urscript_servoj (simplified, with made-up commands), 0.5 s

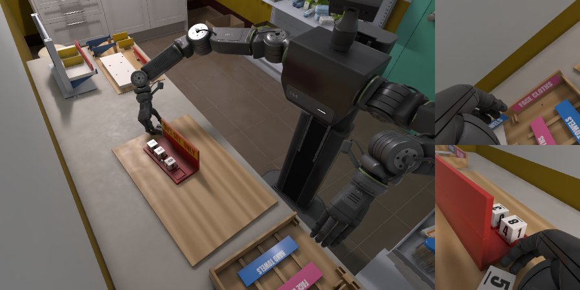R joints 73 68 -98 61 148 -63 -55, 493 -418 37, -27 42 -87, 84 54 0, 48, tips 12 9 104, 20 69 105, 5 70 105, -8 34 55, -18 33 50. L joints 137 72 -122 120 81 -69 49, 485 296 276, 0 0 -100, -100 0 0, 81, tips 13 10 103, 18 -89 104, 3 -90 105, -11 -90 102, -24 -88 86. Torso joints 724. Base. Camera 870 329 828, -47 -48 -74, -75 67 3
right: servoj([1.2767, 1.1935, -1.7136, 1.0616, 2.5833, -1.1022, -0.9521])
right: rq_move(104)
right: set_thumb([0.012, 0.009, 0.104])
right: set_index([0.020, 0.069, 0.105])
right: set_middle([0.005, 0.070, 0.105])
right: set_ring([-0.008, 0.034, 0.055])
right: set_little([-0.018, 0.033, 0.050])
left: servoj([2.3955, 1.2572, -2.1352, 2.0992, 1.4143, -1.2032, 0.8563])
left: rq_move(0)
left: set_thumb([0.013, 0.010, 0.103])
left: set_index([0.018, -0.089, 0.104])
left: set_middle([0.003, -0.090, 0.105])
left: set_ring([-0.011, -0.090, 0.102])
left: set_little([-0.024, -0.088, 0.086])
set_torso([0.724])
set_base([0.000, 0.000, 0.0000])

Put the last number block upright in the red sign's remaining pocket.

right: servoj([1.2353, 1.1907, -1.6667, 1.0601, 2.5653, -1.0983, -0.9500])
right: rq_move(153)
right: set_thumb([0.012, 0.017, 0.104])
right: set_index([0.020, 0.060, 0.105])
right: set_middle([0.005, 0.061, 0.105])
right: set_ring([-0.008, 0.034, 0.056])
right: set_little([-0.018, 0.032, 0.050])
left: servoj([2.3942, 1.2575, -2.1361, 2.0999, 1.4122, -1.2017, 0.8573])
set_torso([0.725])
set_base([0.000, 0.000, 0.0001])
